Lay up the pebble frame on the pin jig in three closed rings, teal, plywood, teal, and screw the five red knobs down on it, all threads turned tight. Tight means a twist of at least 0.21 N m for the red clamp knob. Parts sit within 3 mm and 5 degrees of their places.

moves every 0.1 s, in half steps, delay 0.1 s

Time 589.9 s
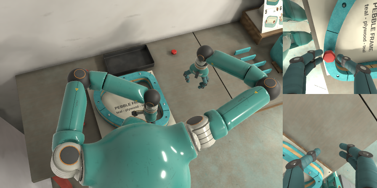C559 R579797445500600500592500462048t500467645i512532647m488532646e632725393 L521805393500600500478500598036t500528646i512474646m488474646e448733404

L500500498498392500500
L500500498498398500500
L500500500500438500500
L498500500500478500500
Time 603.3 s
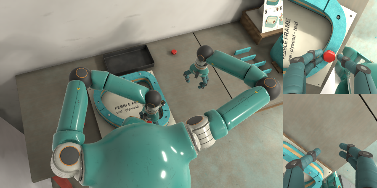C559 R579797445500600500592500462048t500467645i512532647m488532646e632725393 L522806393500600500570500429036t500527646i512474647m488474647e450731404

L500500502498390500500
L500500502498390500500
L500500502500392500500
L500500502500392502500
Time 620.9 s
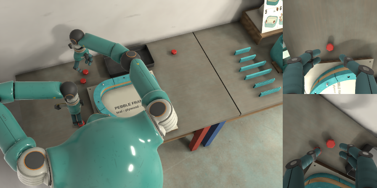C559 R433813478500600500557500582048t500467645i512532647m488532646e499749440 L436804400500600500482500598048t500533646i512468647m488468647e367726378

R500546502 L500564502
R498536502 L500562502
R498530500 L500552500
R500524500 L500538500
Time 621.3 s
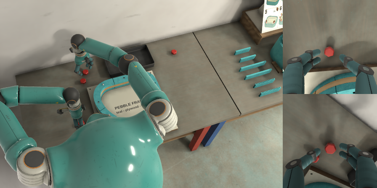C559 R433822478500600500557500582048t500467645i512532647m488532646e496753439 L436817400500600500482500598048t500533646i512468647m488468647e368735379

R500514500 L500530500
L500524500
L500514498
hold
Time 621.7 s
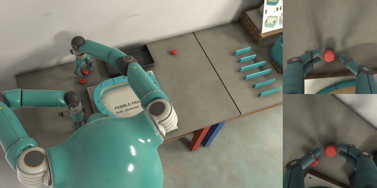C559 R433825478500600500557500582048t500467645i512532647m488532646e496754438 L436823401500600500482500598048t500533646i512468647m488468647e369740380

L500500500
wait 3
Rt500505500i500495500m500495500 Lt500495500i500506500m500505500
hold
Rt500505500i500495500 Lt500495500i500506500m500505500
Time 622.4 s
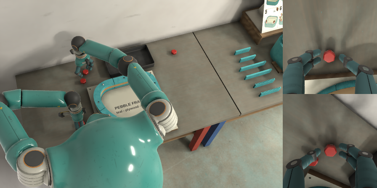C559 R433825478500600500557500582044t500469645i512530647m488530646e496754438 L436823400500600500481500598044t500531646i512470647m488470647e369740380

Rt500505500i500495500m500495500 Lt500495500i500506500m500505500
Rt500505500i500495500m500495500 Lt500495500i500506500m500505500
Rt500505500i500495500 Lt500495500i500506500m500505500
Rt500505500i500495500m500496500 Lt500495500i500506500m500505500
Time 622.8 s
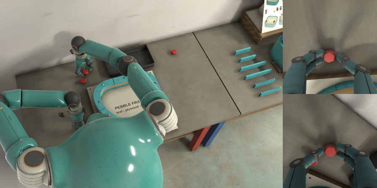C559 R433825478500600500557500582032t500475645i512524647m488524646e496754438 L436823400500600500481500598031t500525646i512477647m488476646e369740380

Rt500505500i500495500m500496500 Lt500495500i500506500m500505500
Rt500505500i500495500m500496500 Lt500499500i500503500m500505500
Rt500499500i500494500m500501500 Lt500492497i500506497m500505498
Rt500507497i500494498m500495498 Lt500484494i500512495m500511496
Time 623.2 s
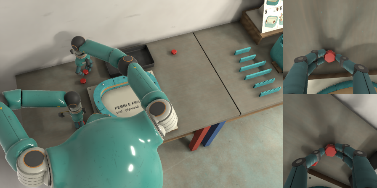C559 R433825478500600500557500582025t500479646i512520647m488522647e496754438 L436823400500600500481500598025t500523646i512481647m488480647e369740380

Rt500516493i500489495m500488496 Lt500477490i500516493m500515494
Rt500517493i500489495
Rt500515495m500490497 Li500516494m500516494
R500488500m500489497 L500488500
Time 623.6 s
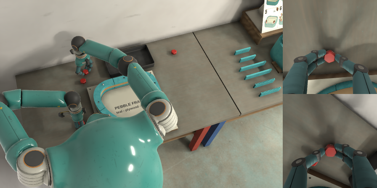C559 R433825478500600500557500582022t500480645i512519646m488520646e496754438 L436823401500600500481500598022t500520645i512482646m488480646e369740380

R500466500t500515495 L500466500e498472500
R500448498500488500500i500488496 L498446500500488500500e494458498
R500444496500464500500t500516494m500488496 L496434498500466500500
R500446494500448500500i500487496 L488432494498450500500
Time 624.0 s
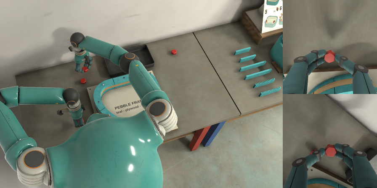C559 R433817478500600500550500586022t500481645i512519646m488521646e497751440 L436815400500600500474500597021t500520645i512483646m488480646e368735379

R500444490500440500500m500487496 L478432491498442500500
R500448484500438500500t500517493 L466438485498440500500
R501452478498438500500t500518493i500485495m500486496 L455450479500440500500
R501456470498438500500t500519492i500485494m500485495 L443466474500440500500e456468443
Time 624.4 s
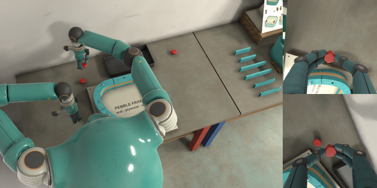C559 R433805475500600501507499600022t500481645i512519646m488521646e501745442 L430800398500600500435500576021t500520645i512483646m488480646e363726374

R503464460500438500500t500520492i500484494m500484495 L437480472498440500500e454474437
R503476454500438500500 L433492470498440500500e456486431
R503486450500440500500 L433500468498440502500
R501494446500440500500 L435504470498442502500
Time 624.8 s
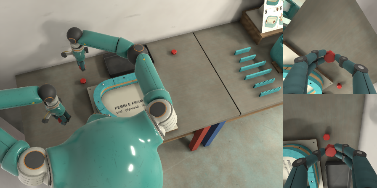C559 R434798466500600501460499592022t500481645i512519646m488520646e506742444 L416797391500600500408500539021t500520645i512483646m488480646e352721360

R504504444498438498500 L439510472500446500500
R503506448498440498500 L453514479500456500500
R501508452500444500500 L472518487500472500500
R503514462500456500500 L486516494500486502500
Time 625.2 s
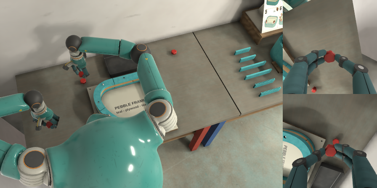C559 R435799454500600501423500564022t500481645i512519646m488520646e510742445 L404799385500600500400500503021t500520645i512483646m488480646e345721345

R503518478498470500500
R500516490498484500500
L500500500500500500500
R500502500500498500500
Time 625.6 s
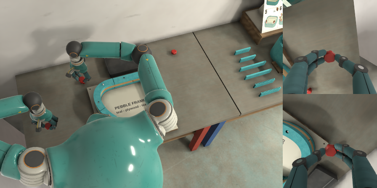C559 R435802449500600500412500547022t500481645i512519646m488520646e511744445 L403801385500600500400500499021t500520645i512483646m488480646e345722343

hold
Lt500480492i500515495m500517493
hold
hold
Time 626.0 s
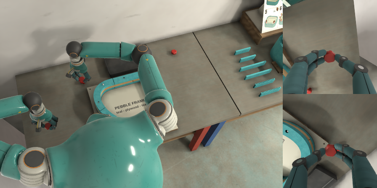C559 R435802450500600500412500547022t500481645i512519646m488520646e511744445 L403801385500600500400500499021t500520645i512483646m488480646e345722343

B500499500
B499496499
B498491498
B498486497
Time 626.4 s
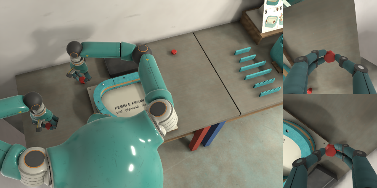C559 R436802450500600500412500547022t500481645i512519646m488520646e512744445 L404801385500600500400500499021t500520645i512483646m488480646e345722344

B497482497
B496478496
B496475495
B495472494
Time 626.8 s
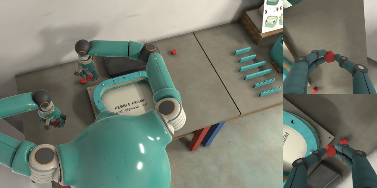C559 R446802453500600500412500548022t500481645i512519646m488520646e520744447 L413801388500600500400500500021t500520645i512483646m488480646e353722347

B495469494
B494467493
B494465493
B494464493
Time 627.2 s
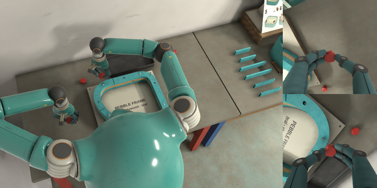C559 R462802457500600500413500550022t500481645i512519646m488520646e536744449 L428801393500600500400500502021t500520645i512483646m488480646e367722353

B494463493
B494463493
B494464493
B494466493
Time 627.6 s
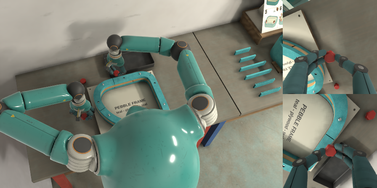C559 R481802461500600500414500552022t500481645i512519646m488520646e554744452 L446801399500600500400500505021t500520645i512483646m488480646e383722359

L500500500 B494467493
B494469494
B495472494
B496476495
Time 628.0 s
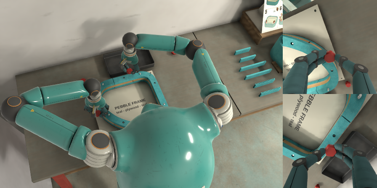C559 R498802465499600500415499553022t500481645i512519646m488520646e571744454 L461801403500600500400500506021t500520645i512483646m488480646e398722365

B497479496
B497483497
B498488497
B498492498
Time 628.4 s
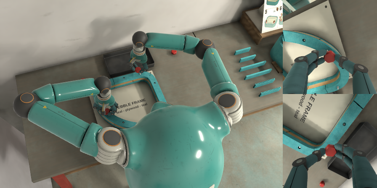C559 R508802467499600500416499554022t500481645i512519646m488520646e582744456 L471801405499600500400499508021t500520645i512483646m488480646e408722369

hold
hold
hold
hold
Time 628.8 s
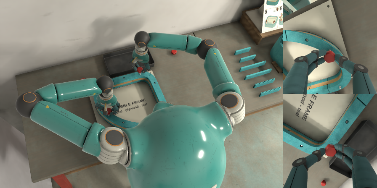C559 R510802467500600500416500555022t500481645i512519646m488520646e585744456 L472801405500600500400500508021t500520645i512483646m488480646e410722369

hold
R502502500500488500500 L502504498500484500500
R502506500500478500500 L502508498500468500500
R504508500500474500500 L502510496500464500500
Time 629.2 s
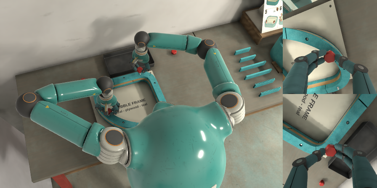C559 R510802467500600500413500549022t500481645i512519646m488520646e585744456 L472801405500600500400500500021t500520645i512483646m488480646e410722369

R504508500500474500500 L502510496500468500500
R504506500500474500500 L500510498500480500500
R504506498500476500500 L500510500
R502508498500486500500 L500510500
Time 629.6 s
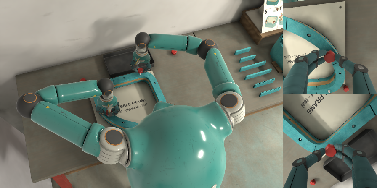C559 R511804467500600500405500531022t500481645i512519646m488520646e586744456 L472804405499600500402500480021t500520645i512483646m488480646e410724370

R500510500 L500508500
R500510500
R500508500
hold
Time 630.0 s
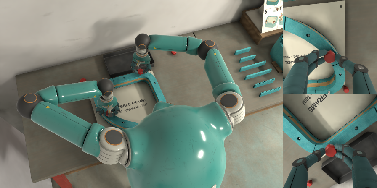C559 R511806467499600500404499528022t500481645i512519646m488521646e586745456 L472805405500600500402500480021t500520645i512484646m488480646e410725370

hold
R500504500500520500500 L500502502500520500500
R500504500500544500500t500519492m500483494 L500502502500544500500
R500504500500574500500 L500502502500574500500e502494502
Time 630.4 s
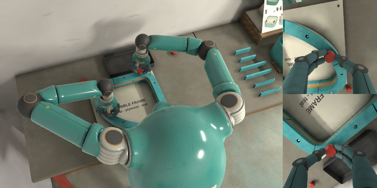C559 R510806467499600500407499538022t500481645i512519646m488520646e586745456 L472805405500600500400500491021t500521645i512484646m488481646e410725370

R500504500498602500500 L498502502500602500500
R500504500498614500500 L500502502500614500500
R500504500500616498500 L500502502500616500500e502494504
R500504502500616498500 L500502504502618500500
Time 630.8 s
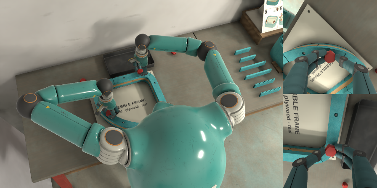C559 R510806467499600500458499591022t500481645i512519646m488520646e586747455 L472805405500600500421500561021t500521645i512484646m488481646e410724370

R500504502498616500500 L502502504502618500500
R500504502500618500500 L502502502502616502500e504494506
R500504502500618500500 L502502502500616502500
R502504502500616500500e500520496 L504502502500618500500
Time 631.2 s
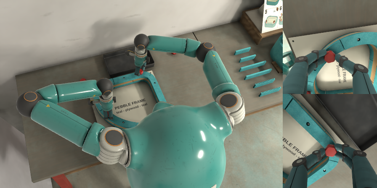C559 R509806467500600501543500590022t500481645i512519646m488520646e585748455 L472805406499600500496500600021t500521645i512484646m488480646e410723370

R502504502498616500500 L504502502500618500500i500513495
R502504504498618500500 L504502502500616500500
R502504502500618500500 L504502500500616500500e504494504
R504504502500616500500 L504502500500618500500
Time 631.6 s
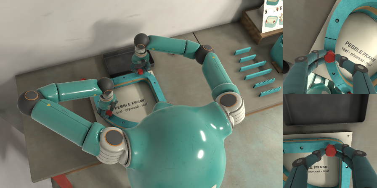C559 R509806467500600500597500525022t500481645i512519646m488520646e584752455 L472805406499600500575501567021t500520645i512483646m488480646e411723372

R504504502500616500500 L504502498500618500500
R504502502500616500500 L504500498500616498500e500496500
R504502502500616500500e500524496 L504500498500616498500
R504502502500618500500 L502500498500614500500
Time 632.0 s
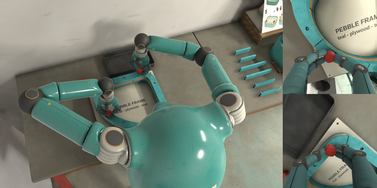C559 R510806468499600500582501442022t500481645i512519646m488520646e584754454 L473805406500600500599500484021t500520645i512483646m488480646e412721372

R506502500500618500500 L502500496502614500500e502494500
R504500500500616500500e502508496 L502498496500616500500
R504500500500616500500e502498500 L500498496500616500500
R504500500500616500500 L500498498500616500500
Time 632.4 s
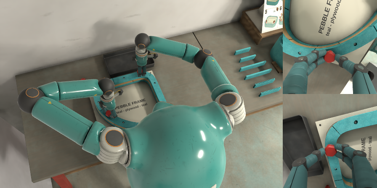C559 R510806468499600500507500400022t500481645i512519646m488520646e584758453 L473805406499600500551500414021t500520645i512483646m488480646e412720373

R504498500500614500500e502500500 L500496498500616500500
R504498498500614500500e502494502 L498496498500614500500
R504498498500616500500 L498496498500614500500
R504498498500616500500 L498496498500616500500
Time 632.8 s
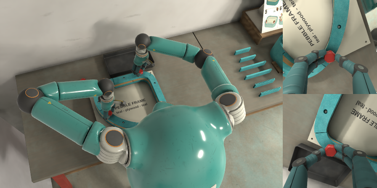C559 R510806467499600500428500431022t500481645i512519646m488520646e584758453 L473805405500600500466500406021t500520645i512483646m488480646e412719372

R502498498498608500500 L498496500500608500500e502492498
R502498500498566500500 L500496500500566500500
R504498500500522498500 L500496500500524502500
hold
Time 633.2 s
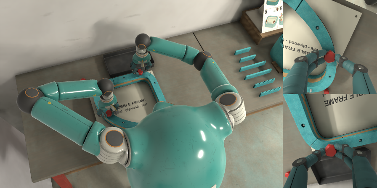C559 R510806467499600500401499485022t500481645i512519646m488520646e584760452 L472805405500600500418500443021t500520645i512483646m488480646e412719372

R502498500500500500500 L500496500500500500500
hold
R502500500
hold
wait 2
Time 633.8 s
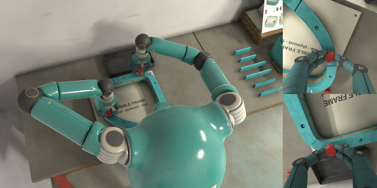C559 R510806467499600500401499487022t500481645i512519646m488520646e584761452 L472805405500600500417500444021t500520645i512483646m488480646e412719372

R500500500500500500500
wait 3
Rt500518492i500485494m500484494 Lt500480492m500516494
R502498500500498500500t500509497i500493498m500492498 L498496502500498500500t500490497i500506498m500508498
R502498502500494498500t500499500i500500501m500500501 L498496502500494500500t500501500i500499500m500500501
R502498502500486498500t500498500i500501500m500501500 L498496502500486500500t500502500i500499500m500499500
R502500502500470500500t500497500i500502500m500502500 L498498502500470500500t500503500i500498500m500498500
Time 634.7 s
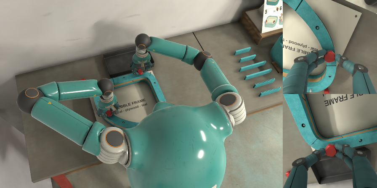C559 R510806467500600500401500483025t500480645i512521647m488522647e584760452 L472804405500600500419500441025t500522646i512481647m488479647e412719372

R500500502500436500500t500497500i500503499m500503499 L498500500500438500500t500503499i500497499m500497499
R500500502500402500500t500495500i500504499m500505499 L500500498500408500500t500504500i500493500m500495500
R500500502500388500500m500505500 L502500498500396500500t500503500i500493500m500497500e502500502
R498500502500386500500t500497500m500502500 L502502500500392500500
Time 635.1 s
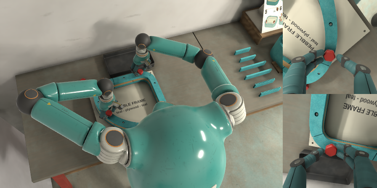C559 R511806468499600500426500433033t500475645i512525646m488526646e584758453 L472804405500600500460500408033t500526645i512476646m488475646e411719371

R496498500500384500500 L502502500500392500500i500498500
R498500500500384500500m500499500 L502502500498392500500e500504504
R498498500500386500500 L502498500500392500500i500501500
R498498500500386500500 L502498502500392500500
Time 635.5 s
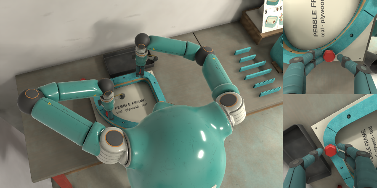C559 R510806468500600500504500400036t500473645i512526646m488527646e584754454 L473804405499600500541500409036t500527645i512473647m488475646e412720372

R498500500500384500500 L500500502500392498500e502502500
R498500500500384500500 L500502502500392500500
R498500498500384500500 L500500500500392500500
R498500498500384502500 L500500500500392500500e498502498
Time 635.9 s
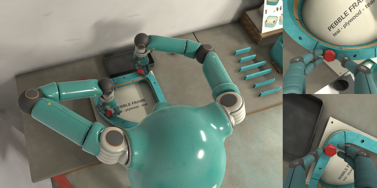C559 R510806468500600500580500439036t500473645i512526646m488526646e584751454 L473804405499600500595500468035t500527645i512474647m488475646e412721372

R498498498500386502500 L500500502500392500500
R500498498502386500500 L500500502500392500500
R500502498502384500500 L500500500500392500500e498502498
R500500498500384500500 L498500502500392500500
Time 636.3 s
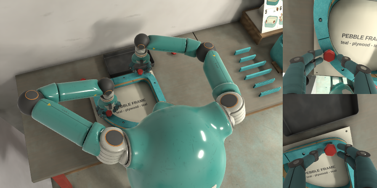C559 R510806467500600500597500523036t500473645i512526646m488526646e585748455 L473805406500600500588500548035t500527645i512474647m488475646e411722372

R500498500500386500500 L498500502500392500500
R502500500500386500500 L498502500500392500500e496502498
R502500498500384500500 L498500500500392500500
R502500498500384500500 L498498500500392500500
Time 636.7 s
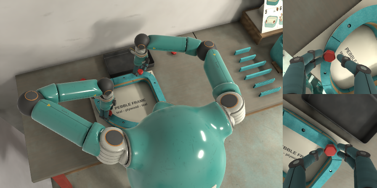C559 R510806467499600500545500589036t500473645i512526646m488526646e585746455 L472805406499600500525500597035t500527645i512474647m488475646e411723371

R502500500500386500500 L498500498500392500500e498500498
R502500500500386500500 L500500498500392500500
R502500500500384500500 L500500500500392498500
R502498502502384500500 L498500500500392498500e498502494
